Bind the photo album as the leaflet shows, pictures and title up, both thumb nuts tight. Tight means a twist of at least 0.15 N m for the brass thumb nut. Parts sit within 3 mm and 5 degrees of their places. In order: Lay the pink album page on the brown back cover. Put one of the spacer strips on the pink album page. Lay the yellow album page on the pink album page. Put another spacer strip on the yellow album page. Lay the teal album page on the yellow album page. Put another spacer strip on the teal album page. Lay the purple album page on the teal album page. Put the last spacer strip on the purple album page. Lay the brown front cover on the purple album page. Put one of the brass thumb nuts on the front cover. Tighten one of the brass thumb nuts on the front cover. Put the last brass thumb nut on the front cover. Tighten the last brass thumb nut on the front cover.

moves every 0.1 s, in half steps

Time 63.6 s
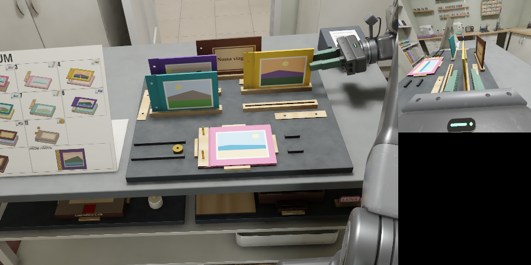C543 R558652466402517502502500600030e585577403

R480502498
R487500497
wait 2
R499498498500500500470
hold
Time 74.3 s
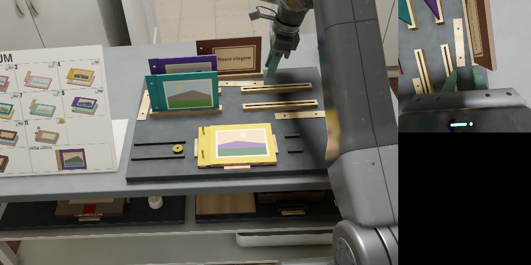C543 R534664478474597502510500600038e542559396

R510496497
R517492496500500500491
R508486494
R490484490502502499500
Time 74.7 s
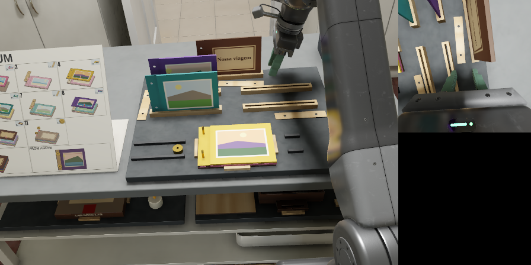C543 R535663477474597502510500599029e543558396

R470492491
R459504494
R472512497
R487512497
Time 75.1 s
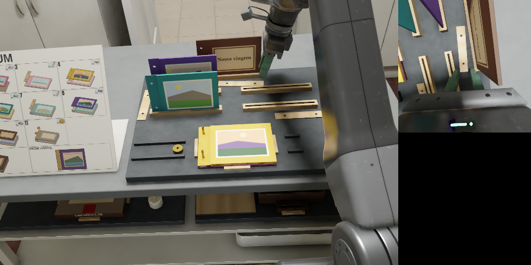C543 R529664476475597503511500599029e540558395

R497508497
hold
hold
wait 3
R502496499
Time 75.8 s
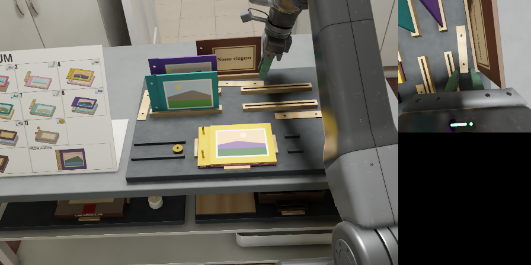C543 R529665476475597503511500599029e539558395

hold
R502498499
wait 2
R507498487499500498500
R517496471499500496500
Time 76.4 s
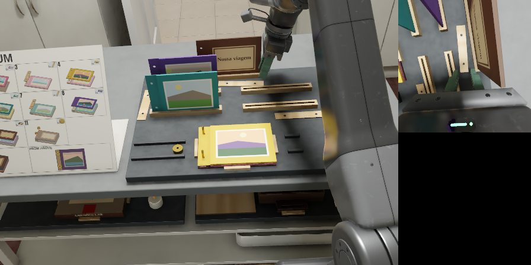C543 R529665475475597503511500599029e540558395

R530492448500498490500
R542490428500496484500
R549490411499494480500
R554490405499494480500
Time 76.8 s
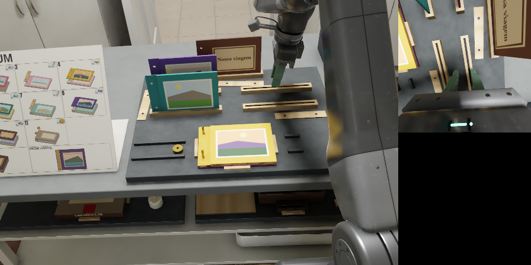C543 R537663461485599502508499600029e541549386

R554492405499494480500
R553494410498492481500
R540502429499492486500
R528512449498496491500
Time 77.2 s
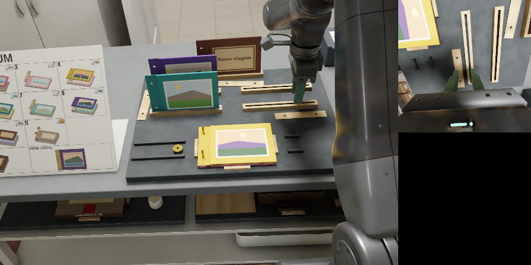C543 R548662443497600501503499600029e542540375

R514514473498498494500
R507512489
hold
R500502497
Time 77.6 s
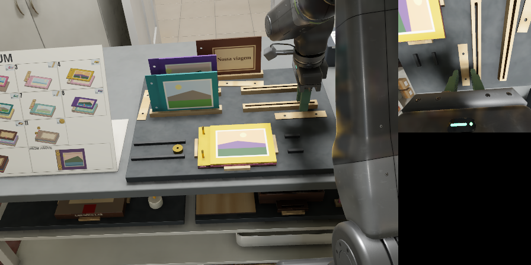C543 R550665439500600500502500600029e542540375

hold
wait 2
R500506497
R499512496
R499520496
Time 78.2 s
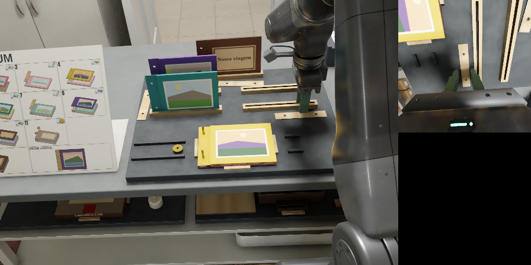C543 R549667439500600500502500600029e542541375

R497524497
R499524498
R500518500
R502514499
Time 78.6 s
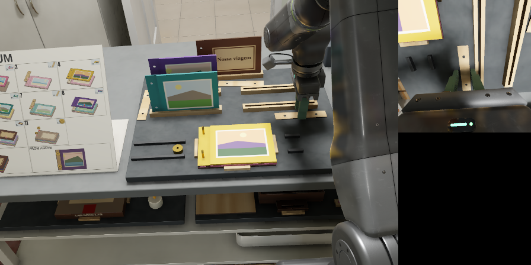C543 R549672439500600500502500600029e542543379

R502512499
R500508500
R500504500
hold
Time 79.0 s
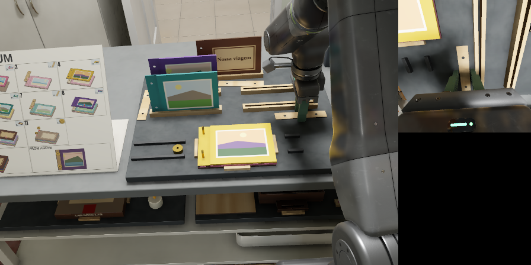C543 R549674439500600500502500600029e541544380

hold
R500500497500500500471
hold
hold
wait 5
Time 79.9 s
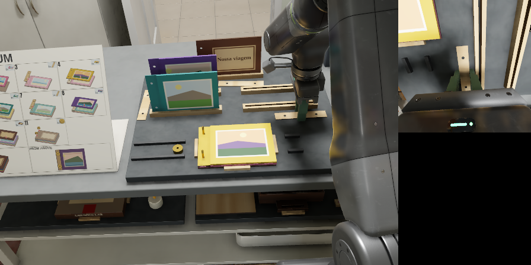C543 R549674439500600500502500600023e541544380

R502494499
R502488499
R500474500
R499464498
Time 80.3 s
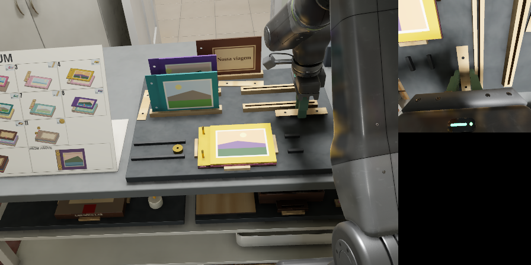C543 R549670439500600500502500600023e542543378

R493458495500496500500
R487460493500490500500
R467466485500478500500
R448476478500462500500
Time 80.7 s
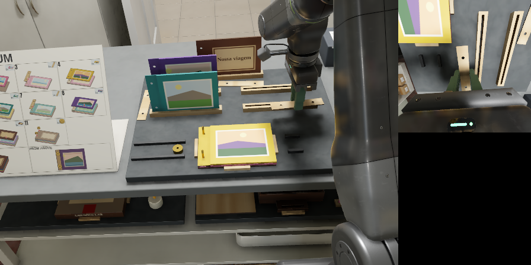C543 R544662437500600500489500599023e541539372

R428484468500448500500
R416490463500440500500
R412492461500436500500
R412492461498434501500
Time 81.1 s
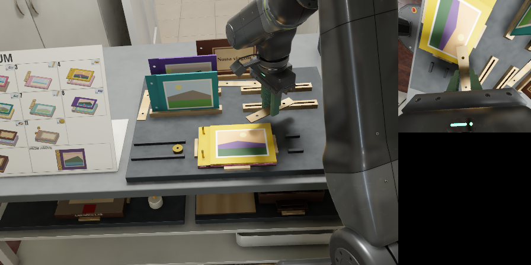C543 R528661431501600500452500588023e533536366

R410492462500434503500
R410492462500436503500
R412492461500436500500
R412492461500436500500
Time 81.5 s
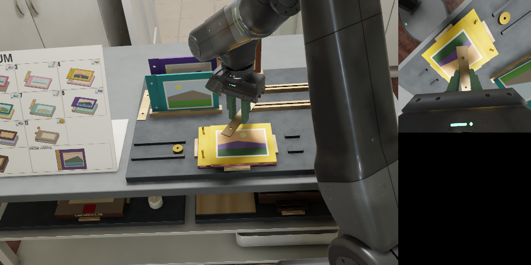C543 R506659422501600500413500549023e525535360

R413494463498436501500
R417494464498440501500
R431500469500450500500
R447506476501462502500
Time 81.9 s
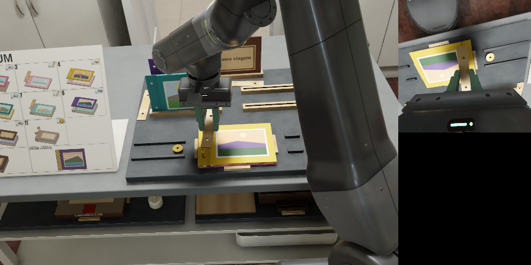C543 R489659416501600500400501510023e518535356

R471514487500476503500
R491518495
R499516498500498500500
R500510497
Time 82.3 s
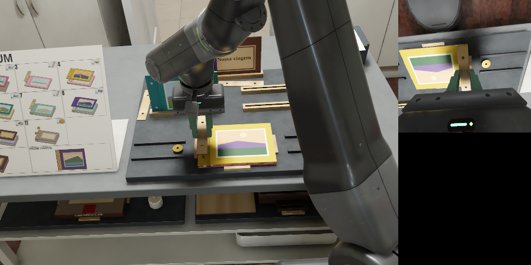C543 R486662415500600500400500502023e515537357

hold
hold
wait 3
R502500499
R502502499
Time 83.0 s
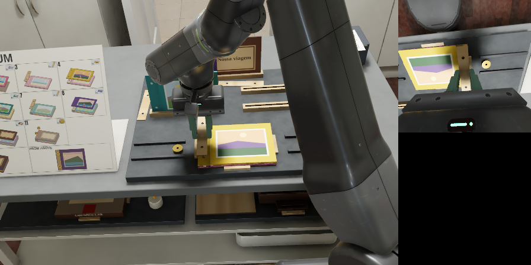C543 R486663415500600500400500502023e514537357

R502506499
R503508497500500503500
R503510497
R503512497
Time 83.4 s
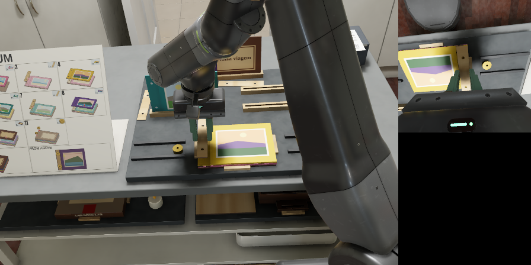C543 R486665415499600500400499503023e514538358

R502518499
R502522499
R502518499
R502510499
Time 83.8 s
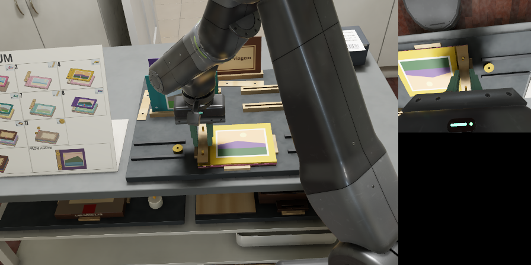C543 R486669415499600500400499502023e512540360

hold
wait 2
R502498499500500500511
hold
hold
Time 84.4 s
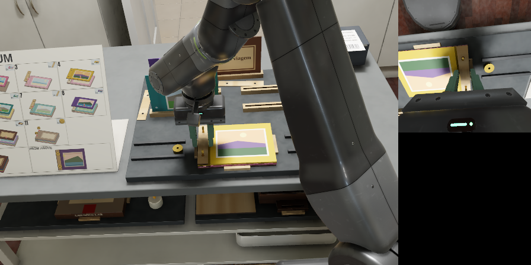C543 R486669415499600500400499502034e512540360

hold
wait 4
R503490497
R503480497
R505468496496506501500
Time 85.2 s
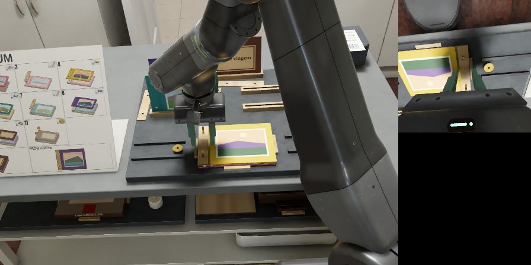C543 R486668414499600500400499502034e513539359

R507460497491514505496
R512464496482528510500
R516472495472540513500
R519480498465548518500
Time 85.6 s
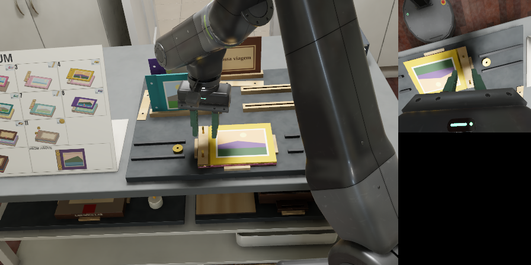C543 R488661414492599488403495522030e518537360

R520486502461554522500
R519486510461556524500
R518486516461554529500
R517484525462552533500
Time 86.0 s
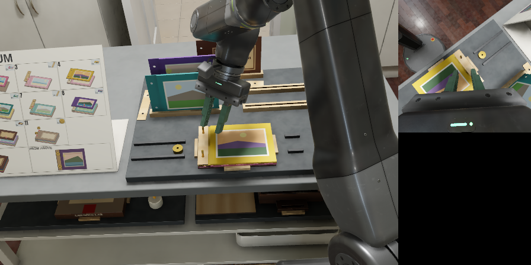C543 R492658416465589469422490561030e526539369

R518482532464550535500
R517482540466550538500
R518482547469550541500
R519480559471548544500
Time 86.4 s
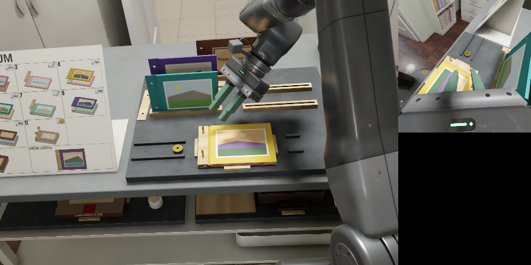C543 R496654425431565469453491588030e538545380

R520480566474548547500
R519480575478548549500
R520480579482544548500
R514488568489536540500
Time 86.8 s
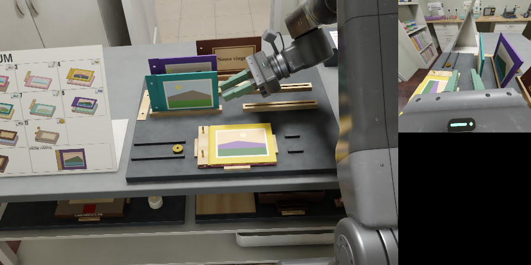C543 R500650441406532490488497599030e551554392

R506498552491526530500
R498504530495516517500
R496508511498506507500
R496504501500502503500
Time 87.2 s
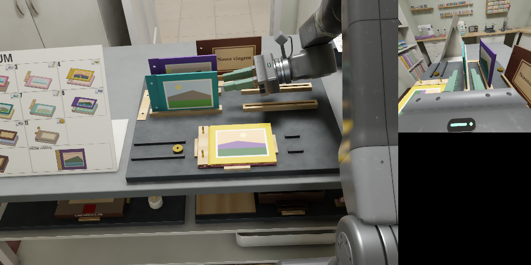C543 R501650449402518501501500600030e554560397

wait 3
R500500497
hold
R499500496
hold
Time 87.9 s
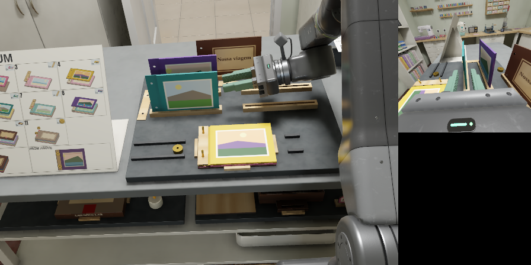C543 R501651449402517502502500600030e554560397

hold
hold
R496500498
R490502498
R483502498
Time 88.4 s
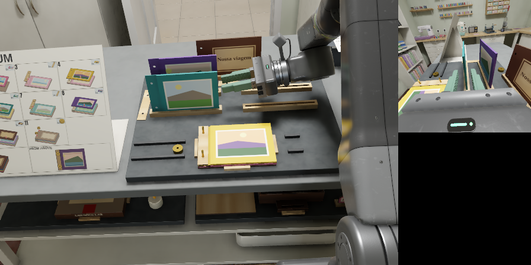C543 R500651449402517502502500600030e554560398

R477504498
R472504497
R470504498
R477502498
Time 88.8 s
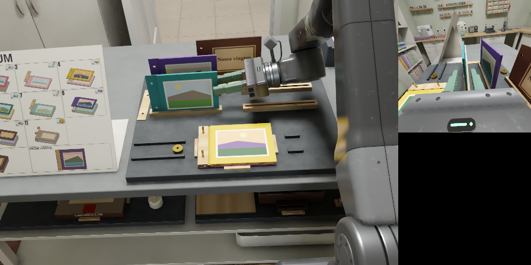C543 R494652449402517502502500600030e550561398

R486500499
R493500498
hold
hold
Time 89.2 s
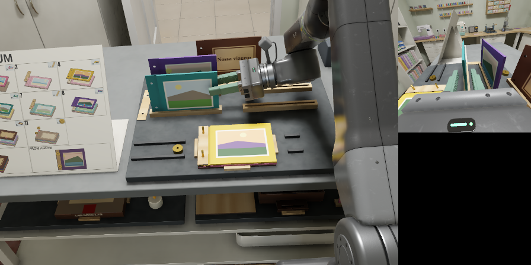C543 R492653449402517502502500600030e549561398

R502498499501500502470
hold
hold
R500498497
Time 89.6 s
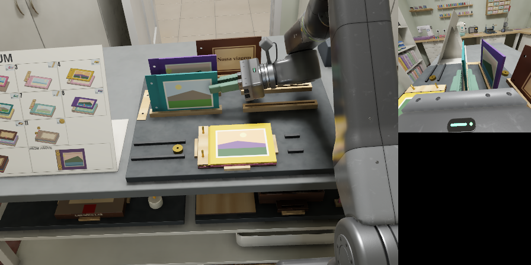C543 R492653449401517502502500600004e549562399

hold
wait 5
R500496497
hold
hold
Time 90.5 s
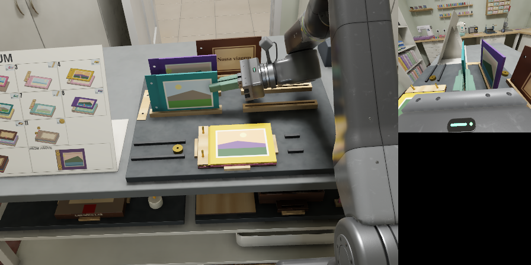C543 R492652449401517502502500600004e549561398

hold
R500492497
R500484497
R500472497
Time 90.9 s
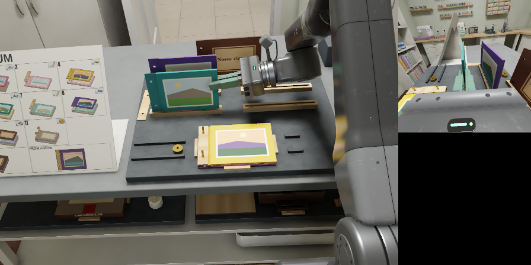C543 R492650449401517502502500600004e549560398

R500462497499500498500
R503454495496500498500
R507456492490500500500
R516472485477502500500
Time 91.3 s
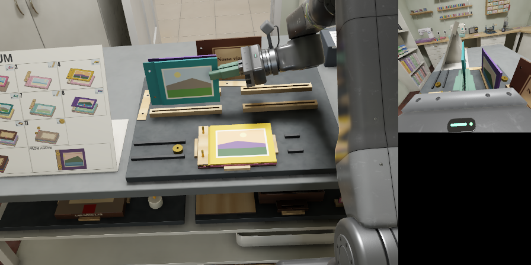C543 R493642447402518501502506600004e550554392

R528488474463504499500
R536500465449504498500
R541510459439504495500
R544514456435506496500
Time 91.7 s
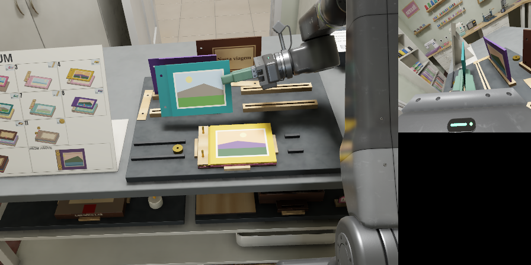C543 R501643440402519497506544589004e553552390

R544516456435506496500
R544514456437504495500
R543514458435504493500
R544514456435506493500
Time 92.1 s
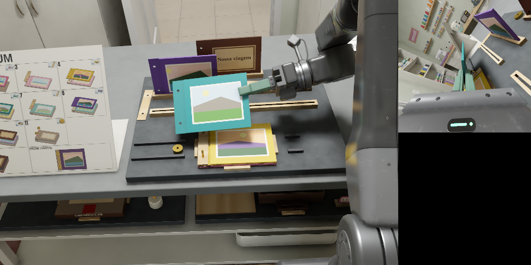C543 R511646431402520492512581558004e558552390

R543514458435506493500
R543514458437506495500
R541516459438504494500
R533518465449504495500
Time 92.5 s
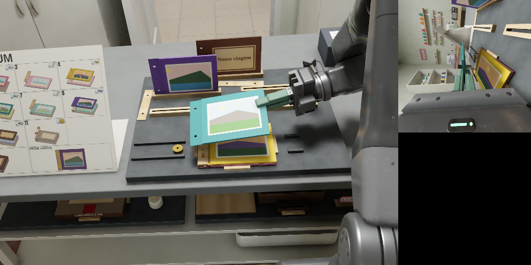C543 R520650422403519487517598514004e564553390

R524520473461502496500
R513520484477500498500
R505520493492500499500
R502516496
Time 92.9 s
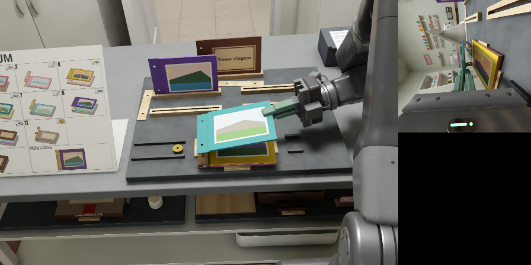C543 R522654419403518485518598500004e566556393

R500510497
R499504498500500500500
hold
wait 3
R500500497
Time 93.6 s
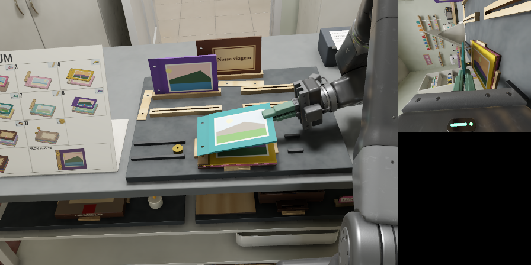C543 R522655419403518485518598500004e567558394

R499502496
R499506496500502500500
R499508496
R499510496499500498500
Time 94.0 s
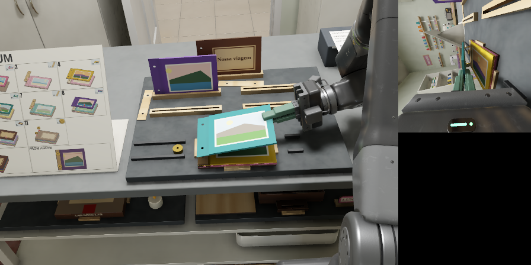C543 R522657419403518486518598500004e567558394

R497510497500500497500
R496508498501500494500
R496506498501500492500
R497504497501500492500
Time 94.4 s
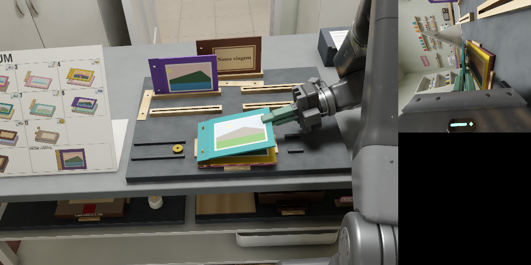C543 R522659419403522486522598500004e566558394

R497502497499500493500
hold
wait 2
R499498498500500500540
R499500498500500500540
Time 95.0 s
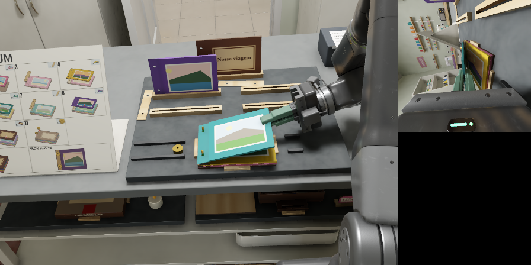C543 R521659419404525486525597499004e565557393

R500500497500500500540
R500498497500500500540
R500498497500500500540
R499498498500500500537
